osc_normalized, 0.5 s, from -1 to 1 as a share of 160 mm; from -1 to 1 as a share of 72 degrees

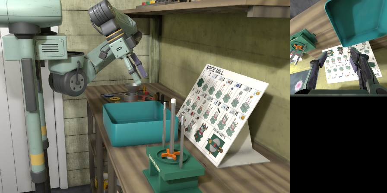R 460 -178 253, 48 -14 -87, 38 92 6, 67. Base. Camera 193 -1147 448, 28 93 -25, 96 -28 1

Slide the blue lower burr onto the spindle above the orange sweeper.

[0.080, 0.728, 0.075, -0.001, 0.000, -0.074, -0.11, 0.000, 0.000, 0.000]
